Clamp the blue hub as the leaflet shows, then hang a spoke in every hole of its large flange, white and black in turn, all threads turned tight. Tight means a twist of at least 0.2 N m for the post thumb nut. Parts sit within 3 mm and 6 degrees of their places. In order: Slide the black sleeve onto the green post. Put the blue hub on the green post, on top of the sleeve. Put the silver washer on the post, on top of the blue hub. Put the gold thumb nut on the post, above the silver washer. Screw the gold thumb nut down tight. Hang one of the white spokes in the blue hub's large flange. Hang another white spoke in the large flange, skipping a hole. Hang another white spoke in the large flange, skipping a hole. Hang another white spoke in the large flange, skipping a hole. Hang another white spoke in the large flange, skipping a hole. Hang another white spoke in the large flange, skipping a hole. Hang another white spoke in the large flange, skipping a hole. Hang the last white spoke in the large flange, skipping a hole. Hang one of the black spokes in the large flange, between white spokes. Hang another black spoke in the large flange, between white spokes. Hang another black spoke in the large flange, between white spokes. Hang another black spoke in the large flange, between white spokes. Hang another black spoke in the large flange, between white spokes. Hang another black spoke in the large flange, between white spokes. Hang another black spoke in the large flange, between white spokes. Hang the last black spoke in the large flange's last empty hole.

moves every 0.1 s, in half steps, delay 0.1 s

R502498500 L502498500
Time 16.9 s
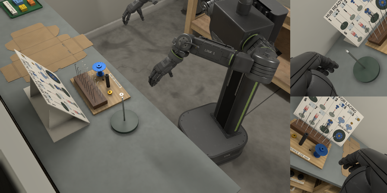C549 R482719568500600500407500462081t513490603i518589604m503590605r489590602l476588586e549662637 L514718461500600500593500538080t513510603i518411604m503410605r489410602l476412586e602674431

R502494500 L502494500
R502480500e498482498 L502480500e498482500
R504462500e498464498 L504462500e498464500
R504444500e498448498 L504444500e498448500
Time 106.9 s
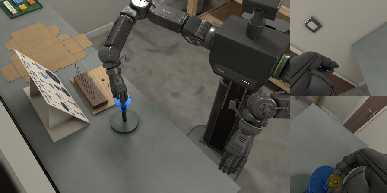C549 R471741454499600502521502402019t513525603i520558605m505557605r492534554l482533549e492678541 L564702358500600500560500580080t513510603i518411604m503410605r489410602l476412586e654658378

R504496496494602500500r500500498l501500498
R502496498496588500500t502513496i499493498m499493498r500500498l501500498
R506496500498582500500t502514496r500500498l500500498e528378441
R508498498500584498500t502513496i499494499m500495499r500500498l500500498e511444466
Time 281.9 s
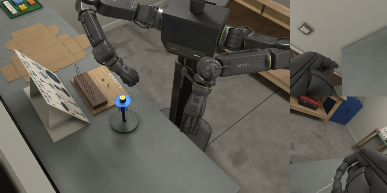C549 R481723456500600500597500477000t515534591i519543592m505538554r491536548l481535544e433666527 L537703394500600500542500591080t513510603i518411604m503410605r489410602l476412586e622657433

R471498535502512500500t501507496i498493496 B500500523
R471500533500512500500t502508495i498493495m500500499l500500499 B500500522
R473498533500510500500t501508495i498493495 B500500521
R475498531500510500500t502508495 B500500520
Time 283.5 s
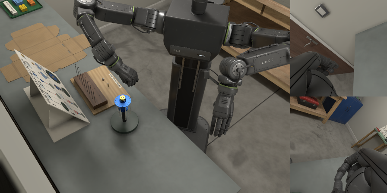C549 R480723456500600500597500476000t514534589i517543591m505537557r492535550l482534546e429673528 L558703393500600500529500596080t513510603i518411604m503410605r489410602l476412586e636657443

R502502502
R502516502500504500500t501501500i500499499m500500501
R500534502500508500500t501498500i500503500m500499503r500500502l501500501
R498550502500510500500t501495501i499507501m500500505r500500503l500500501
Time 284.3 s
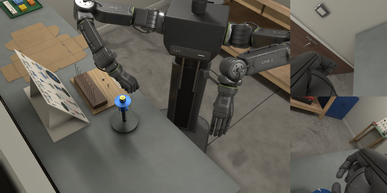C549 R479735456500600500595500467003t514528591i516551592m505536562r492535554l482533548e428677528 L558703392500600500529500596080t513510603i518411604m503410605r489410602l476412586e636657443

R500552502500510500500l500500501
R500534502500508502500t500501500r500499501l501499502
R500518502
hold
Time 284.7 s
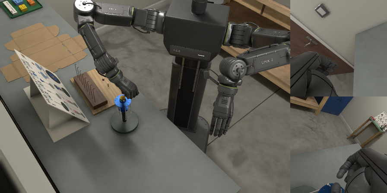C549 R479742456500600500593500463003t514528591i515551592m505536563r492534556l482533550e428678528 L558703392500600500529500596080t513510603i518411604m503410605r489410602l476412586e636657443

hold
R502498502
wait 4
R504498500
hold
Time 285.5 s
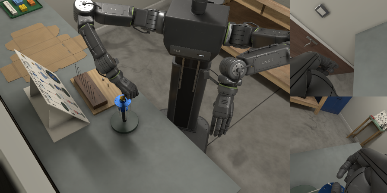C549 R479743456499600500593501462003t515529591i515551592m505536563r492534556l482532550e428678527 L558703393500600500529500596080t513510603i518411604m503410605r489410602l476412586e636657443

hold
hold
hold
R500506502500504500500t500501499i500498499
R500512502500508500500t501508496i501492496m500500498r500500498l500501499
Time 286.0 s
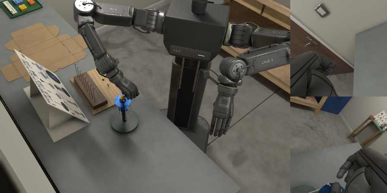C549 R479743456499600500593501462002t515529591i515551592m505536563r492534556l482532550e428678527 L558703393500600500529500596080t513510603i518411604m503410605r489410602l476412586e636657443

R502516502500512500500t500502499i500498499m500500499r500500499l500501500
R502516502500512500500t501508497i501493497m500500498r500500498l500500499
R502510502498510500500t499498502i499503502m500500501r500500501l500500501
Rt500502499i500497499m500501500r500501500l500499500
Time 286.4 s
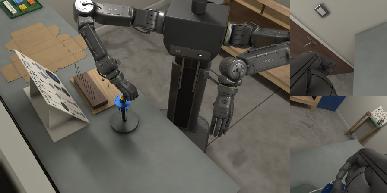C549 R479746456500600500590501456000t515535588i516545590m505536561r492534554l482533549e428679528 L558703392500600500529500596080t513510603i518411604m503410605r489410602l476412586e636657443

Rt499496502i499503502m500500502r500500501l500500501
R502500502500500500500m500500501
Rt500497502
hold
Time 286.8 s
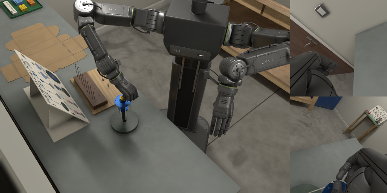C549 R479746456500600500589500455000t514531590i515548592m505536562r492534555l482533550e428679528 L558703393500600500529500596080t513510603i518411604m503410605r489410602l476412586e636657443

hold
R500502502
R500506502
R500510502
R502510502
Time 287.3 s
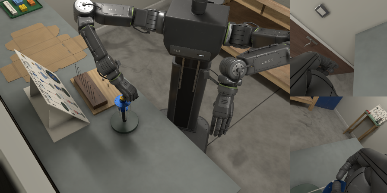C549 R479747456500600500589500455000t515531591i515548592m505536562r492534555l482533550e428679528 L558703393500600500529500596080t513510603i518411604m503410605r489410602l476412586e636657443

R502508502
hold
hold
hold
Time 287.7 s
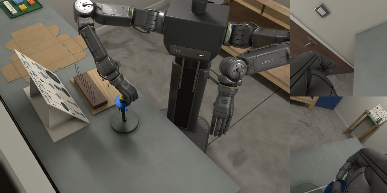C549 R479747456500600500589500455000t515531590i515548591m505536562r492534555l482533550e428679527 L558702393500600500529500596080t513510603i518411604m503410605r489410602l476412586e636657443

Rt500502500i500498500
Rt500505500i500496500
hold
Ri500496501
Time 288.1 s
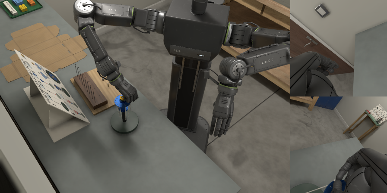C549 R479748456500600500589500455000t514534590i516545591m505536562r492534555l482533550e428679527 L558703393500600500529500596080t513510603i518411604m503410605r489410602l476412586e636657443

Rt500500499i500499500
Rt501503498i501497498m500500498r500500498l500500498
Rt501507496i501494496m500500497l501500498
Rt501507496r500500497
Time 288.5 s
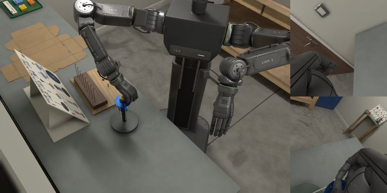C549 R479748456500600500589500455000t515534590i516544591m505536561r492534554l482533549e428679527 L558703392500600500529500596080t513510603i518411604m503410605r489410602l476412586e636657443

Rt501508496m500500497l501500498
Rr500500498
Rm500500497r500500498l500500498
Rr500500498l500500498
hold
Rm500500497r500500498l500500498
